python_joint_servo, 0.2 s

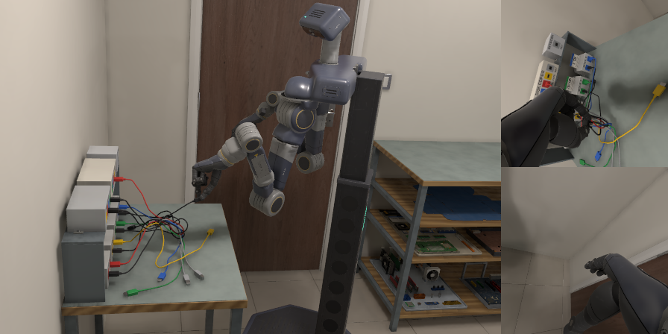R joints 27 5 -3 128 14 -98 -17, 390 -279 133, 0 0 -100, 100 0 0, 96, tips 15 -12 123, 21 106 124, 4 106 125, -13 107 122, -28 104 102. L joints 43 18 24 129 29 -116 -68, 299 444 187, 8 36 -93, -97 23 0, 0, tips 9 -41 122, 21 -58 125, 6 -45 63, -10 -43 56, -22 -42 51. Torso joints 661. Base. Camera -224 1760 834, 26 -90 -36, -95 -30 8
right.servo_j([0.469, 0.088, -0.059, 2.235, 0.252, -1.711, -0.293])
right.gripper.move(0.096)
right.move_thumb(0.015, -0.012, 0.123)
right.move_index(0.021, 0.106, 0.124)
right.move_middle(0.004, 0.106, 0.125)
right.move_ring(-0.013, 0.107, 0.122)
right.move_little(-0.028, 0.104, 0.102)
left.servo_j([0.758, 0.308, 0.418, 2.251, 0.514, -2.017, -1.192])
left.gripper.move(0.000)
left.move_thumb(0.009, -0.041, 0.122)
left.move_index(0.021, -0.058, 0.125)
left.move_middle(0.006, -0.045, 0.063)
left.move_ring(-0.010, -0.043, 0.056)
left.move_little(-0.022, -0.042, 0.051)
torso.move(0.661)
base.move(0.000, 0.000, 0.000)

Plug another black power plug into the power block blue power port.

right.servo_j([0.470, 0.088, -0.059, 2.237, 0.253, -1.712, -0.294])
left.servo_j([1.073, 0.313, 0.109, 2.237, 0.631, -2.008, -1.112])
left.move_thumb(0.022, -0.060, 0.115)
left.move_index(0.020, -0.038, 0.116)
left.move_ring(-0.011, -0.043, 0.056)
left.move_little(-0.021, -0.041, 0.052)
